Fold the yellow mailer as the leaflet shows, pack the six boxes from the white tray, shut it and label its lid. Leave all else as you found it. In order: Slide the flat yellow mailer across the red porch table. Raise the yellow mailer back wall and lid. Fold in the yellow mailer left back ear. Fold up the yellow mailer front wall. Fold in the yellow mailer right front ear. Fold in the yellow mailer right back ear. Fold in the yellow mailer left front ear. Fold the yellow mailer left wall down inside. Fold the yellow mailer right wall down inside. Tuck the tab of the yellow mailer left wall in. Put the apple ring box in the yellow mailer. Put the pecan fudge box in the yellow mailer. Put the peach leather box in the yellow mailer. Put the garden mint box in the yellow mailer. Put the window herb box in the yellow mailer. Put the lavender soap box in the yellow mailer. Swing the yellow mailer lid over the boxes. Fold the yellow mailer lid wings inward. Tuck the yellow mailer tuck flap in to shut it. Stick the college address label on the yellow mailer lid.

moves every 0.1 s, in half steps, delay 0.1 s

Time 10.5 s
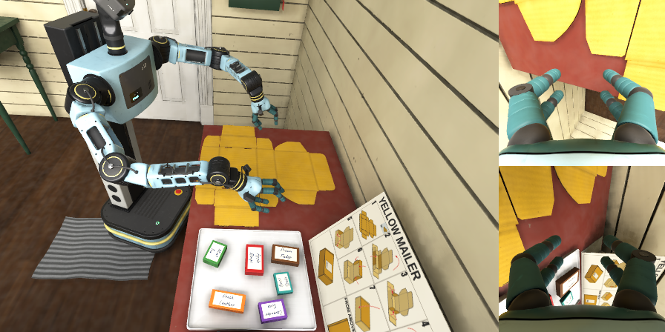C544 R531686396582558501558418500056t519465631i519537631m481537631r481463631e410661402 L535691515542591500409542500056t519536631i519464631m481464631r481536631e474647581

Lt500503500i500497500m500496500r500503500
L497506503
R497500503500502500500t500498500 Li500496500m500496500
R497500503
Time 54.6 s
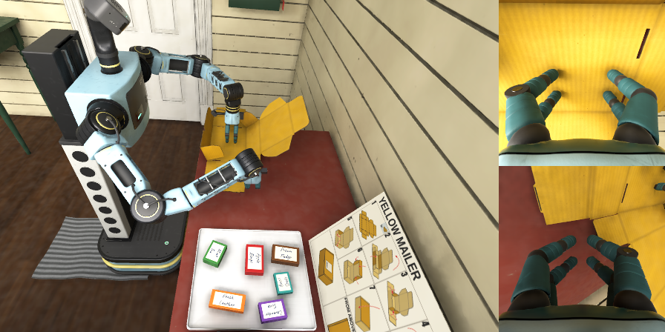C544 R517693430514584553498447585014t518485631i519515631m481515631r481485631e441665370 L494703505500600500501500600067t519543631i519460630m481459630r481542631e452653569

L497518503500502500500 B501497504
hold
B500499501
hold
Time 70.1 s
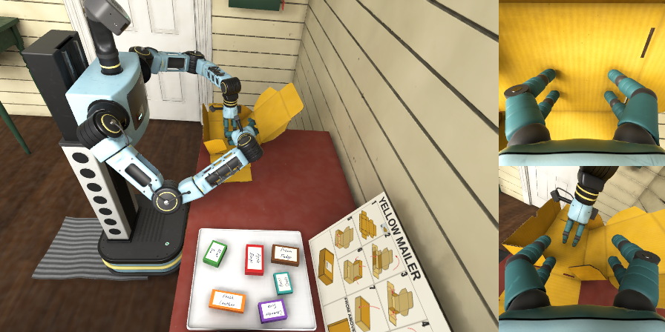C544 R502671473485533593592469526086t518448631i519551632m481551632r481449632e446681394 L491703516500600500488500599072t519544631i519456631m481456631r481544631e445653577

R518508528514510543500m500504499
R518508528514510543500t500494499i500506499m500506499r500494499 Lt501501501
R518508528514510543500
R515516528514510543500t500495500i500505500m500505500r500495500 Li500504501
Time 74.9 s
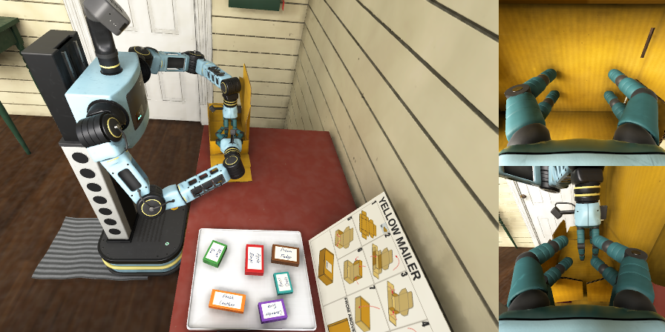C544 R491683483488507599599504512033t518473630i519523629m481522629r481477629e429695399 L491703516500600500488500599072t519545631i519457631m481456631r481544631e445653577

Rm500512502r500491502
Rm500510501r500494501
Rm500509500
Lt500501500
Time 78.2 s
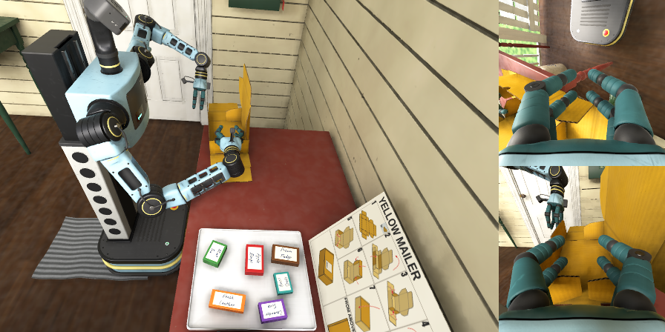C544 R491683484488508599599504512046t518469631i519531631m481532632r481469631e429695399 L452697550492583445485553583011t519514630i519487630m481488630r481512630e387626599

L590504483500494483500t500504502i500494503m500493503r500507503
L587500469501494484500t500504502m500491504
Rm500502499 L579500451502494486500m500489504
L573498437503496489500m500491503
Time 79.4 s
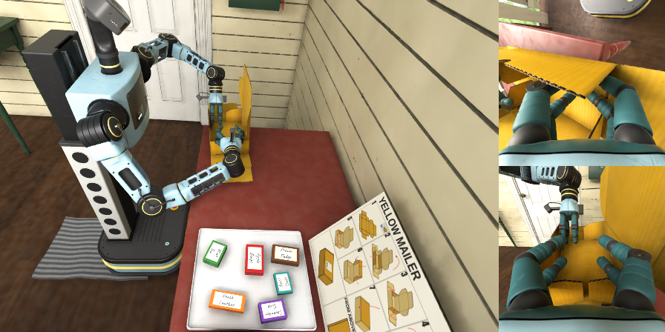C544 R491683484488508599599504512046t518469631i519531631m481532631r481468631e429695399 L474701525504584446489554583013t519515631i519486631m481484632r481515631e410643598

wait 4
Rr500501501
Li500497500
hold
Rr500502500
hold
Rm500500499 Li500498501
hold
L501494499
Rm500501500 L512464508500500497500
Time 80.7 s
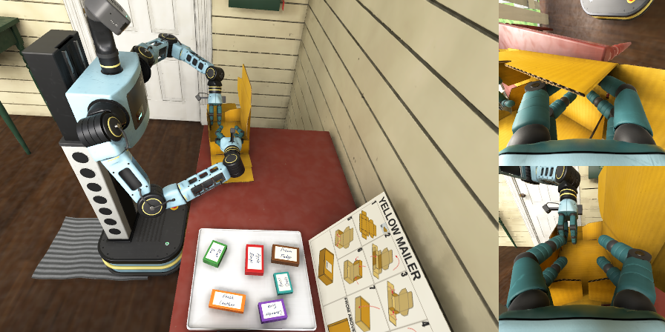C544 R491683484488508599599504512046t518469631i519531631m481531631r481469631e429695399 L474701525504584446489554583015t519515631i519484631m481485631r481515631e410643598

Rm500501501 L520428516
L522400523500500497500
L519388526500500497500i500501500
L525394543
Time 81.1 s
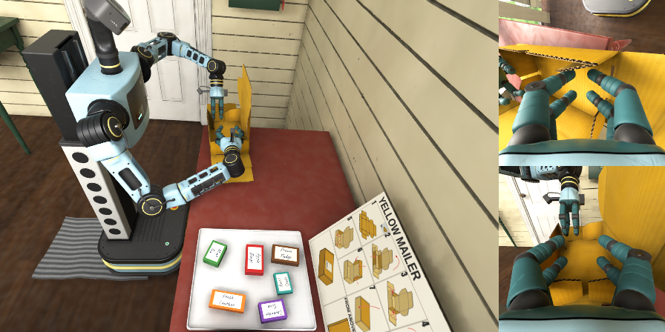C544 R491683484488508599599504512046t518469631i519531631m481532631r481469631e429695399 L476691527505584446489555583016t519515631i519483632m481485631r481515631e410641599

L536406561
L546418577
R500510500 L552426582501500499500
R500512503501500501500 L563438582501498496500
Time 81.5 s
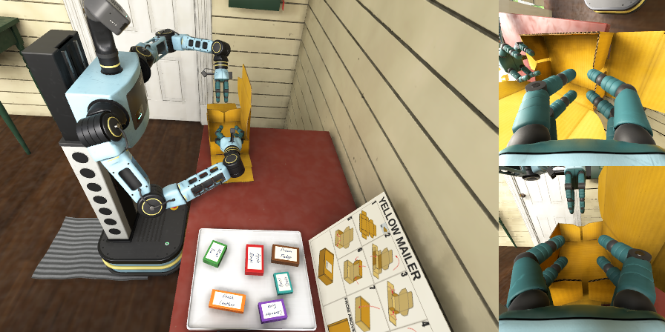C544 R491683484488508599599504512046t518469631i519531631m481532631r481469631e429695399 L481675535506584446490555583015t519515631i519484631m481485631r481515631e411638599

R497514506501500499500 L574452576501498493500e544502489
R497516509503498497500 L579472556503496491500
R497516509503498497500 L579488536504496490500
R497516506 L576498519504496487500
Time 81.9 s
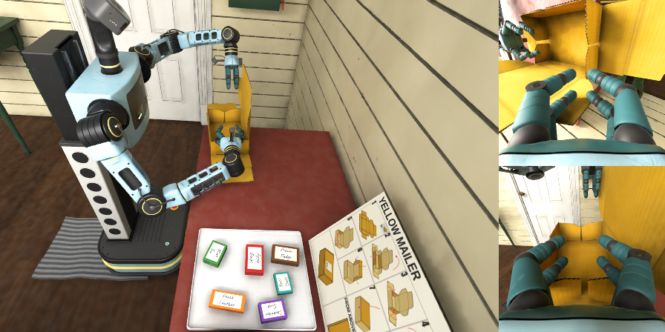C544 R491683485488508599599501512046t518469631i519531631m481532631r481470631e429695399 L494664550509583446491555583015t519515631i519484631m481485631r481515631e418639597

R499516504m500499500 L564502514504496487500
R499516501503500500500r500500499 L512512519501498496500
R499516501 L454522531499500507500t500503500i500498499m500497499r500503500
Rr500499500 L420532540496502510500
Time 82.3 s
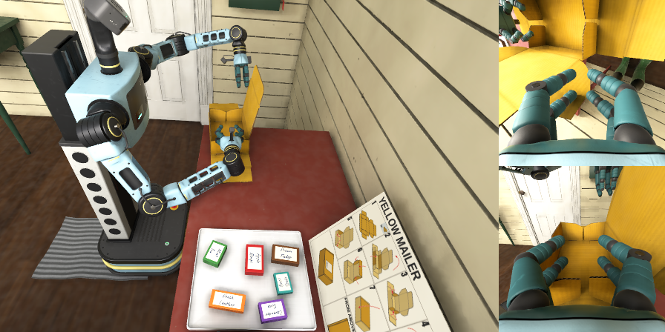C544 R491683486488508599599500512046t518469631i519531631m481533631r481470631e430695400 L504665554514584447492554584015t519515631i519484631m481484631r481515631e424640594

L416536542493502510500t500505500i500495500m500494499r500506500
Rm500498499 L430536539492502506500t500504500m500495500
Rr500498500 L446534534492502503500t500506500i500494500m500494500r500506500
Rm500497499 L456532532492502503500i500495500
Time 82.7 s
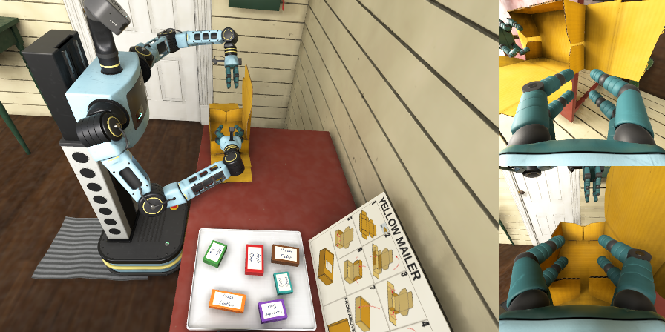C544 R491683486488508599599500512046t518469631i519531631m481533631r481470631e430695400 L492670560510583445491556582022t519519631i519481631m481480631r481519631e411638599

Rr500498500 L458532529492502503500t500505500i500494500m500495500r500506500
Rm500498500 L460532531490502502500t500504500i500495500m500496500r500505500
Rm500498501 L460532531492500500500t500505500i500494500m500495500r500506500
Rr500498501 L460532531492500500500t500505500i500495500m500495500r500505500
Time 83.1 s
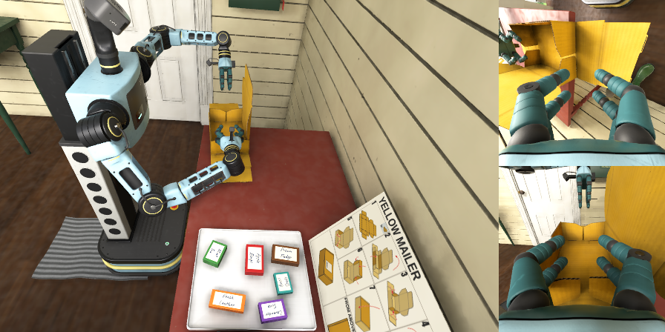C544 R491683486488508599599500512046t518469631i519531631m481531630r481469631e430695400 L484675566509580440491561579034t519525631i519475631m481475631r481525631e402635600

L460532531492500500500t500505500i500494500m500494500r500505500
L460532531492502500500t500505500i500494500m500494500r500505500
L461530529493502502500r500504500
L474520519
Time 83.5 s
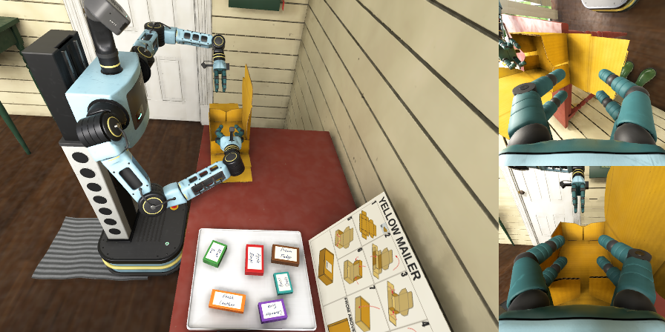C544 R491683486488508599599500512046t518469631i519531631m481532631r481468631e430695400 L476682572509576435491566575047t519532631i519468631m481468631r481531631e396631600

Rr500499500 L486510509499500501500i500499500
hold
hold
hold
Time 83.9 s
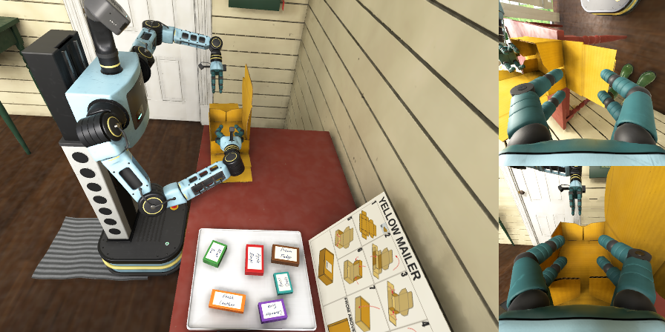C544 R491683486488508599599500512046t518469631i519531631m481532631r481468632e430695400 L473684575508574433491567574051t519534631i519466631m481466631r481534631e394630600

hold
hold
Rr500500499 L501498496
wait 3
R497514500503500497500r500498500 L499516510497500500500t500504500i500497500m500497500r500503500
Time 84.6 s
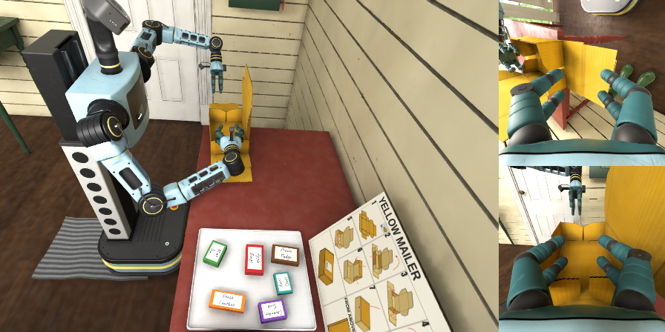C544 R491683486488508599599500512046t518469631i519531631m481532631r481469631e430695400 L473684574508574434491567574051t519534631i519466631m481466631r481534631e394630600

R499514501503500494500m500497499 L496532521493500499500t500506500i500494500m500494500r500506500
R499512501503500494500 L495544528493500499500t500506500r500506500
R499512501504500493500 L497546530493500499500t500505500i500495500m500495500r500506500
R500510500504500490500r500498501 L497546530493500499500t500504500i500495500m500495500r500505500
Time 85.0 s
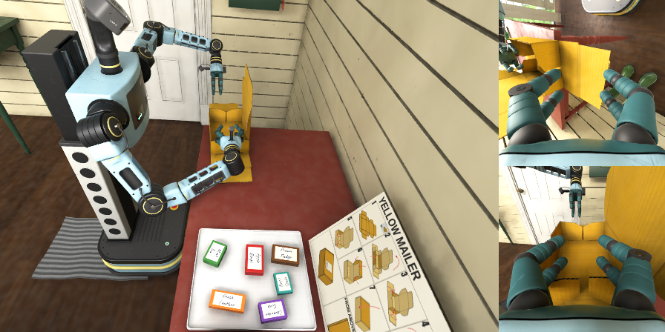C544 R491683486488509599599499512046t518469631i519531631m481530631r481469630e430695400 L472689577508572431491569572061t519539631i519462631m481462631r481538631e395631600

R500510500504500490500m500499500 L495546531493500499500t500505500i500494500m500494500r500506500
R500510500r500499501 L495546531493500499500t500505500i500494500m500494500r500505500
Rm500501500 L495546531493500499500t500505500i500494500m500495500r500505500
Rm500501501r500501500 L497548530493500499500t500505500i500495500m500495500r500505500
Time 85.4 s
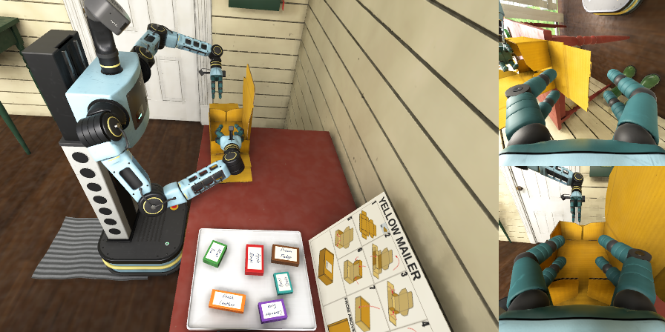C544 R491683486489510599599497512046t518469631i519531631m481529630r481467631e430695400 L472697583509568428492573568072t519544631i519456631m481456631r481544631e398634600

Rr500502500 L497548530493500499500t500505500i500495500m500494500r500506500
Rm500501501 L495548531493500499500t500505500i500495500m500495500r500506500
Rr500502500 L495550528493500499500t500505500i500494500m500494500r500506500
Rm500501500r500503500 L498556526494500500500t500505500i500495500m500495500r500505500
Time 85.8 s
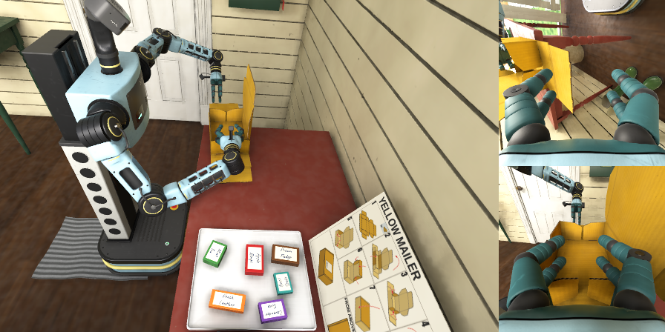C544 R491683486489510599599497511046t518469631i519531631m481531631r481467631e430695400 L471705589509564424493576564084t519550631i519450631m481450631r481550631e403639600

L500566517494500500500t500505500i500494500m500494500r500506500
Rr500503500 L506580500t500504500
L509586479
Rr500503500 L511562453
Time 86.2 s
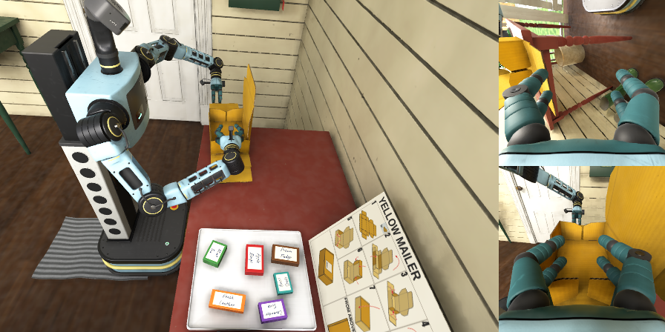C544 R491683486489510599599497511046t518469631i519531631m481532631r481468631e430695400 L471714592509561421493579561095t519556631i519445631m481445631r481555631e410647598

L510524437
L507474443
L505436460m500502500
Rr500503500 L504410473503500500500t500496501i500506501m500507501r500494501
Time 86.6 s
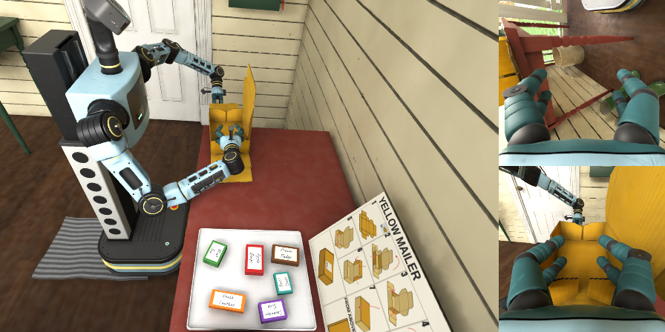C544 R491683486489510599599497512046t518469631i519531631m481532631r481468631e430695400 L473722583509561422493579561098t519557631i519443631m481443631r481557631e410649598

L502400477506500500500t500491501i500513502m500514502r500487502
Rr500503500 L502400472507500501500t500484502i500524502m500524502r500476502
L505402463507500501500t500484501i500524500m500524500r500475500
L507408455507500501500t500485499i500521498m500521498r500478498
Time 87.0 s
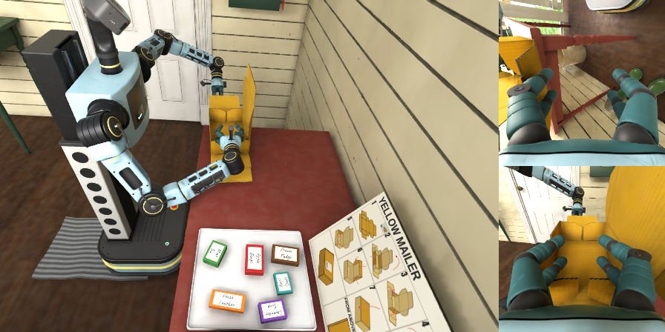C544 R491683486489510599599497512046t518469631i519531631m481532631r481468631e430695400 L473707579509564424492577564077t519549633i519455633m481456633r481546633e402639600

L510412446507500501500t500507498i500484497m500486498r500513498
Rm500499499 L511420436507502501500i500474497
L512426429507502501500t500499499i500484498m500493499r500506499
L515432423510500501500t500503499i500483496m500493499r500507498
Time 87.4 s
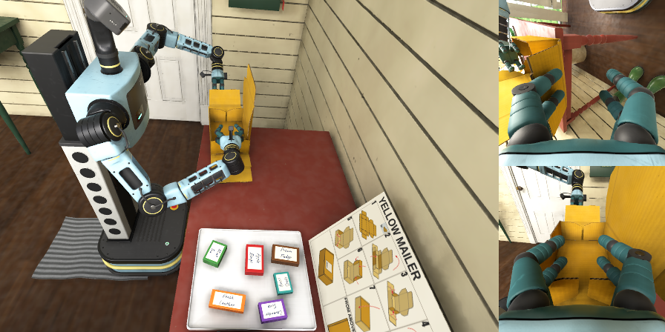C544 R491683486489510599599497512046t518469631i519531631m481532631r481468631e430695400 L475691570509568427492573568071t519546632i519459632m481459632r481541633e398633600

Rr500503500 L515440423r500503499
L511460445504500501500t500505500
L506480470r500503500
Li500497500
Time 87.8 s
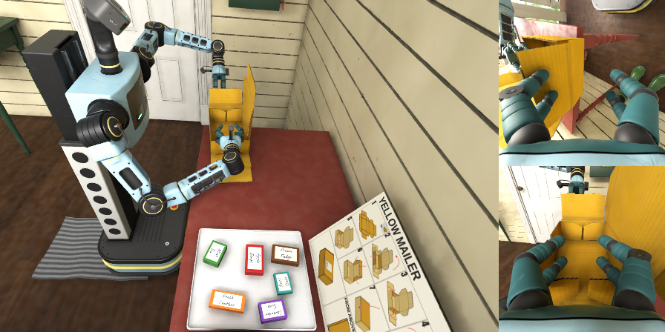C544 R491683486489510599599497512046t518469631i519531631m481531630r481469631e430695400 L477681558508572431492570571086t519548631i519446629m481453631r481547631e397632600

Rm500501501 Li500499500
Li500501501
Rr500503499 L500500494i500503502m500501500
L506500473503500500500t500496500i500511502m500506500r500494500
L513500449506500500500t500492500i500517502m500512500r500488500
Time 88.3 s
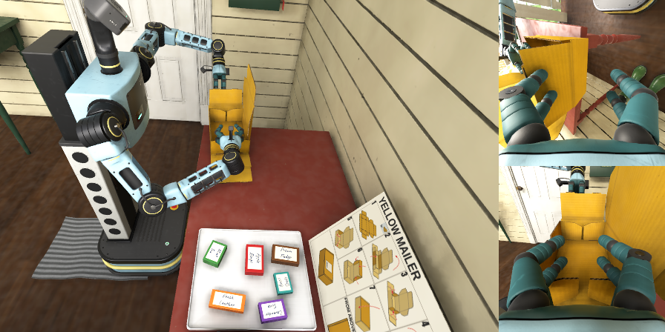C544 R491683486489510599599497512046t518469631i519531631m481532631r481469631e430695400 L477680557508572431492570571086t519548631i519445630m481452631r481548631e398632600

Rm500499500r500502500 L516500430506500500500t500486499i500524500m500520499r500479499
L519502424506500500500t500486499i500521499m500520498r500480498
L521506426t500503500i500495500m500494500r500506500
L521510429t500506500i500489500m500489500r500510500
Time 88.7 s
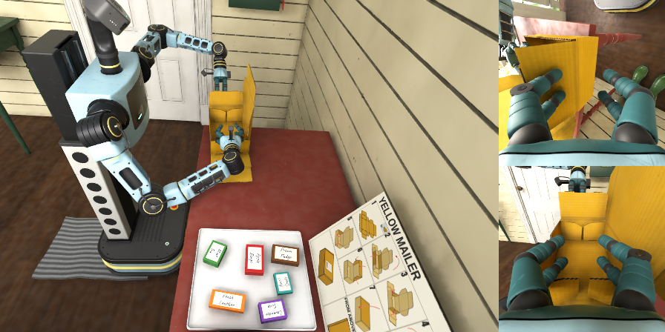C544 R491683486489510599599497512046t518469631i519531631m481532631r481470630e430695400 L479680549508573433492568573056t519537631i519465631m481466631r481534631e401635600

Rr500501501 L519516433503500500500i500485500
R500510500 L517522439507500501500t500502500i500488499m500492500r500505500
R500508500503500497500m500499500 L511532447524500504500t500501500i500490499m500494500r500503500
R500504500503500500500 L507540460543500504500t500498500i500500501m500500501r500498500
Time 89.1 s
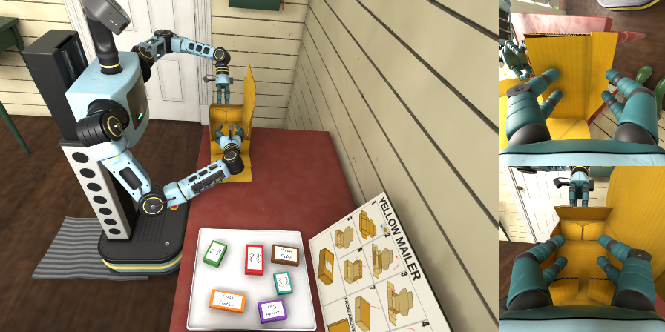C544 R491683486489510599599497512046t518469631i519531631m481532631r481468631e430695400 L483683536507575434491566575067t519541631i519458631m481461631r481540631e408640599

R501500499503500503500 L505540474550500506500t500494500i500511501m500509500r500492500
R501496499503500506500 L502536486548500504500t500490500i500519500m500518499r500484499
L500532494541500503500t500491499i500518498m500517498r500485498
L500532497533498503500t500497500i500505500m500508500r500493500
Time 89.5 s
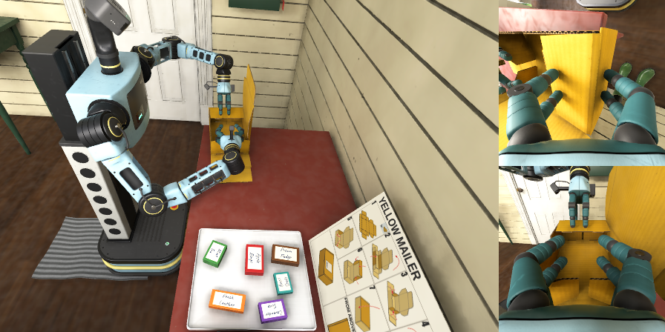C544 R491683486489510599599500511046t518469631i519531631m481531631r481469631e430695400 L484690531504589455490545589058t519537631i519462631m481463631r481537631e417645596

L499530499526498502500m500502500r500497500
Rr500499500 L497526500520500502500i500497500
L497524503517500502500i500501500m500501500
Rr500498499 L497522506514500502500
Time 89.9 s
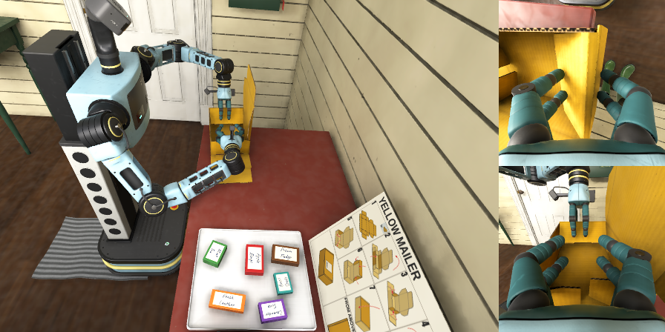C544 R491682486489509599599500511046t518469631i519531631m481531631r481470631e430695400 L484694531504596471489530595050t519534631i519468631m481469631r481532631e422648594

L496520507511500503500t500493499i500508499m500509499r500492499
R497500500 L496516507510500501500i500508499
Rr500499500 L497514509t500493499i500508499m500509499r500493499
Rm500500499 L497510509t500494500i500508499m500510499r500492499
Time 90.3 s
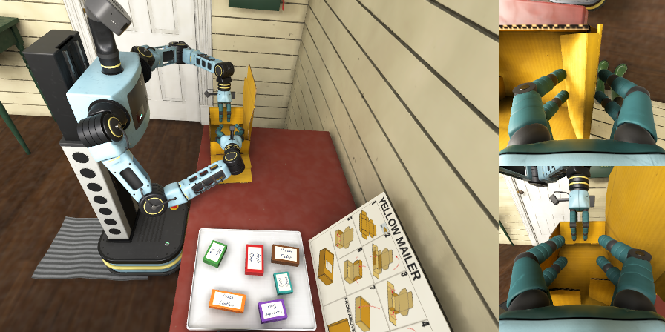C544 R491682486489509599599500511046t518469631i519531631m481531631r481468631e430695400 L484698532502597478489522597040t519529630i519472631m481473630r481527630e424649593

L496508510497500500500t500494499i500509498m500510498r500491498
L496506513490500499500t500493499i500510498m500511498r500490498
L496502513480500498500t500493499i500510498m500512497r500490498
L496498513469500498500t500493499i500510498m500512497r500490498
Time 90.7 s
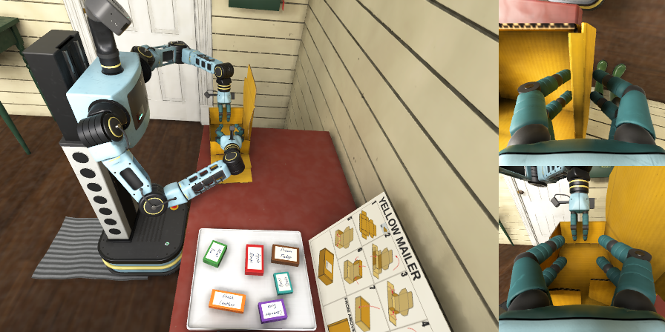C544 R491682486489509599599500511046t518469631i519531631m481531630r481468631e430695400 L484700534503597477489523597025t519521629i519480629m481480630r481519629e422649594

L496494510456500494500t500493499i500511497m500512496r500489497
Rm500500501r500501501 L497492511449500493500t500493499i500511497m500512496r500488497
L499492507462500494500t500493498i500511496m500513495r500488496
L500494506479500496500t500493498i500511495m500513495r500487495
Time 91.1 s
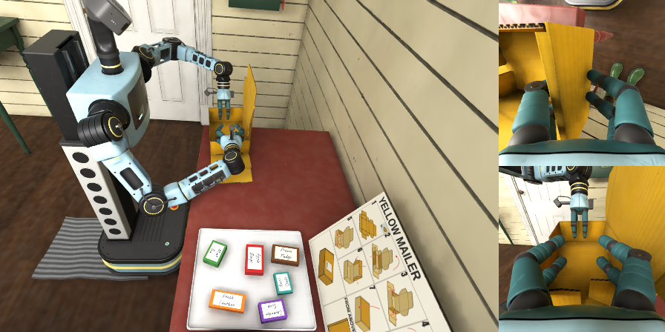C544 R491682486489509599599500511046t518469631i519531631m481531630r481468631e430695400 L483699536505589455490545589009t519513628i519488628m481489628r481512628e414646597

Rr500501500 L500496500t500492497i500512494m500514494r500485494
Li500513494m500515493r500483493
Rm500501500 Lt500491497i500514494m500516493r500482493
Lt500490496i500515493m500517492r500481492
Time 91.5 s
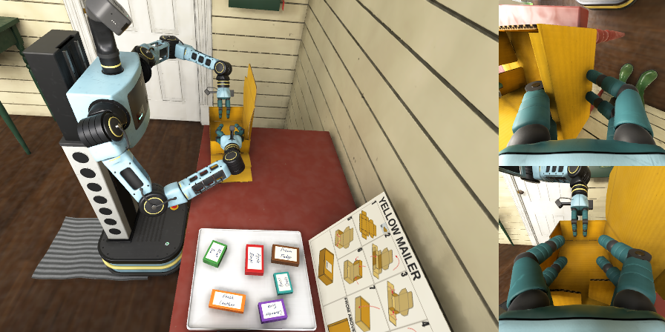C544 R491682486489509599599500511046t518469631i519531631m481531631r481469632e430695400 L484699536506586449490552585008t519513629i519489628m481489629r481513628e412645598

Lt500489495i500516492m500518491r500480490
Lt500488495i500517491m500519490r500478489
hold
Rr500500499 Lt500487495i500519490m500521489r500476488
Lt500486494i500520489m500522488r500475487
Li500521489m500523487
Lt500485493i500522487m500524486r500473485
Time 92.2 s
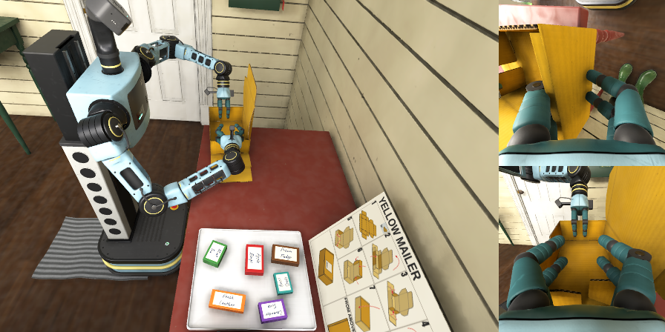C544 R491682486489509599599500511046t518469631i519531631m481532631r481469631e430695400 L483699536506586449490551585007t519513628i519490628m481490629r481513628e412645598

Lt500487494i500519489m500521488r500476488
L499502499t500490497i500514493m500516492r500481492
L499506499t500492498i500511495m500513494r500484494
Rr500499501 L497512497t500494498i500508496m500511495r500487495
L497512497t500495498i500507497m500509496r500488496
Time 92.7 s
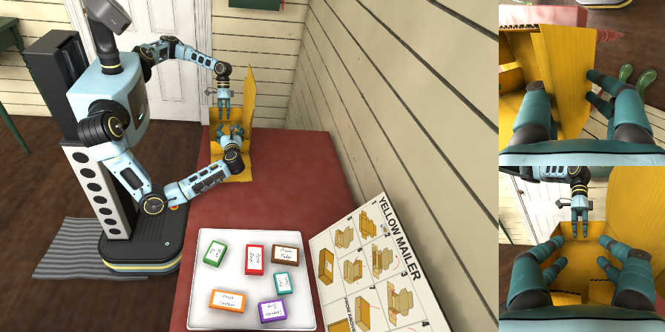C544 R491682486489509599599500511046t518469631i519531631m481532631r481469631e430695400 L484700536506586449490551585008t519513629i519489629m481490629r481513629e412645598

L497518497t500496499i500506498m500508497r500490497
Rm500499500 L497520497t500497499i500505498m500508497r500491497
L497522497t500498500m500507497r500492498
Li500505498r500494498
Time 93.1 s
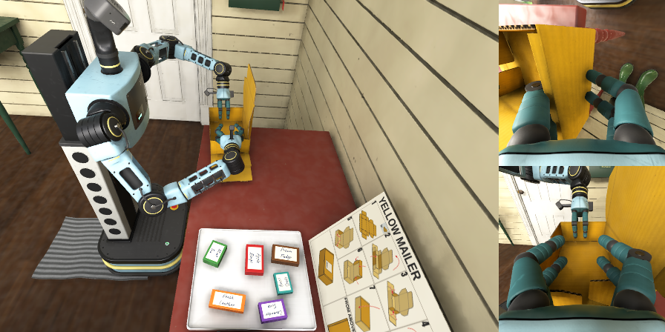C544 R491682486489509599599500511046t518469631i519531631m481532631r481469631e430694400 L483700537506586449490552585009t519513628i519488629m481488629r481512628e412645598

L497522497t500499500i500505498m500507498r500495499
L498520496499500501500i500504499m500506499
R500506500 L497508494509500503500t500501501i500503500m500505499r500497500
R500510500r500500499 L498498493518500504500m500505499
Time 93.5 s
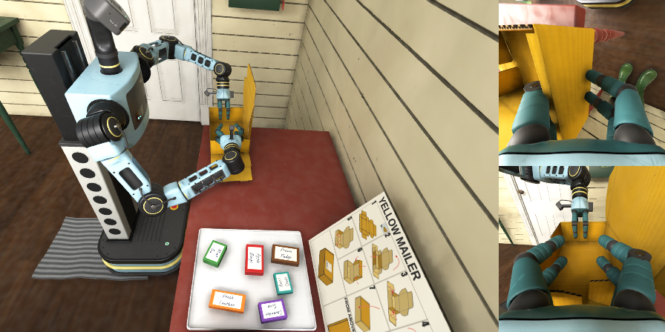C544 R491682486488509599599500512046t518469631i519531631m481531631r481469631e430694400 L483700537506586450490551586009t519512628i519487629m481487629r481511628e412645598

R500514500m500500499 L497496492531500505500i500502500m500504499r500499501
R499512499 L498498490541502506500i500501500m500503500r500500501e543510486
R499512499 L498502490547500506500t500502500i500498500m500499500r500501500
Rm500502500 L500504492550500506500t500502501i500497501m500498501r500501501
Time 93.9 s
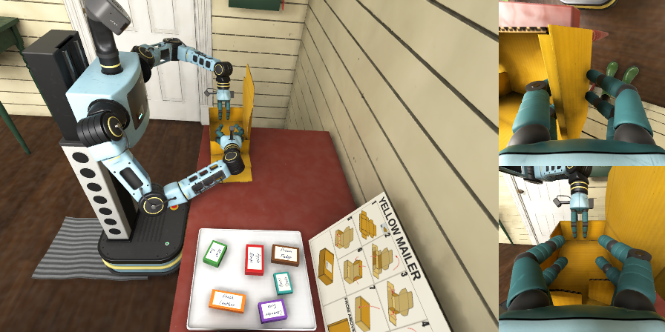C544 R491683487489509599599500512046t518469631i519531631m481530631r481469631e430695400 L483700536504593464489537592010t519514629i519488629m481488629r481512629e416647596

L501504493550500506500t500503501i500496501m500497501r500502501
Rm500504501 L501504493547500506500i500498501m500499501
Rr500498500 L501502496535500503500t500501501i500497501m500496501r500504501
L500500497t500501501i500498501r500503501
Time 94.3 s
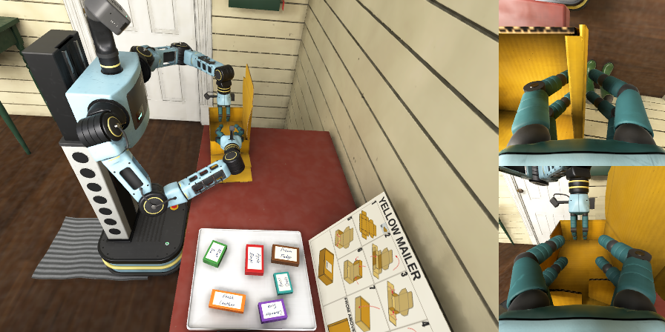C544 R491683487488510599599501512046t518469631i519531631m481530631r481469631e430694400 L483701536500600494489506599016t519517630i519484630m481486630r481515630e426650592

Rm500504500
Rm500504500r500498501
hold
R499500499500500500500
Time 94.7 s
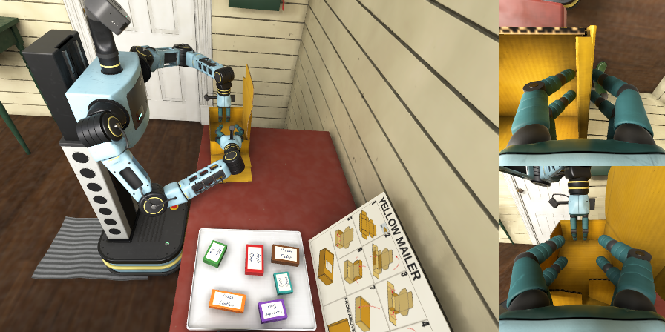C544 R491683487488510599599501512046t518469631i519531631m481531631r481469631e430694400 L483701536500600500489500599019t519518631i519483631m481483631r481517631e429650590

hold
hold
hold
R500502497
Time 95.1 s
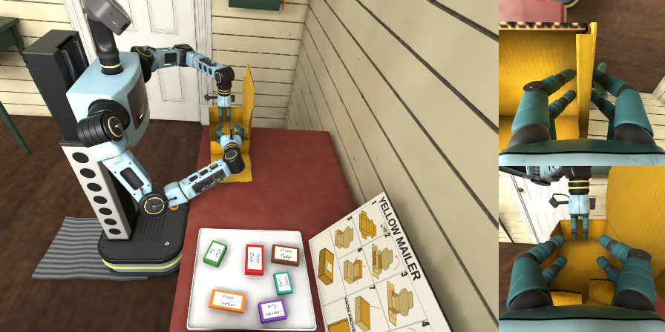C544 R491683487488511599599501512046t518469631i519531631m481532631r481468632e430694400 L483701536500600500489500599019t519518631i519483631m481483631r481517631e429650590

R500504497503500500500
R500510494506500500500
R500516492507500498500r500500499 L497500497
hold
R500516494m500501500r500500499
